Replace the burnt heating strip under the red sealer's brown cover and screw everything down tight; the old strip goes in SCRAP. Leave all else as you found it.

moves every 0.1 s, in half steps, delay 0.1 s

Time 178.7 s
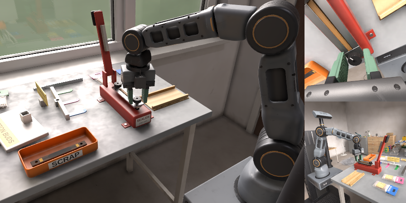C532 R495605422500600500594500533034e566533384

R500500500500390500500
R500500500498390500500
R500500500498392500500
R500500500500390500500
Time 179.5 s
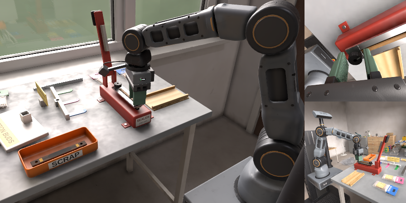C532 R495605422499600500458499591034e566533384

R500500500500390500500
R500500500500390500500
R500500500500390500466
R500500502498392500500
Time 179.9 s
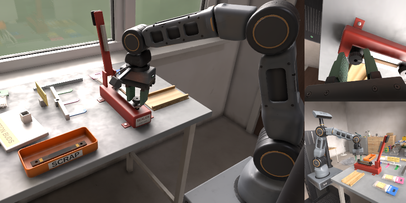C532 R495605422500600500405500530034e566533384

R500500500498400500500
R500500500500438500500
R500500500500478500500
hold
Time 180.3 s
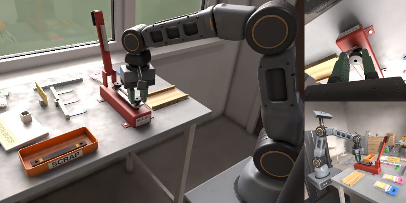C532 R495605422500600500407500464025e566533384

hold
hold
hold
R502500500500546500500
R502500500502594500500
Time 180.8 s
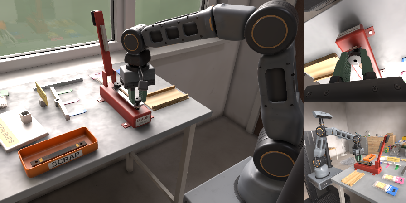C532 R495605422500600500407500462023e565533384

R502500500502610500500
R502500500500610500500
R502500500500610500500
R502500500502610500500
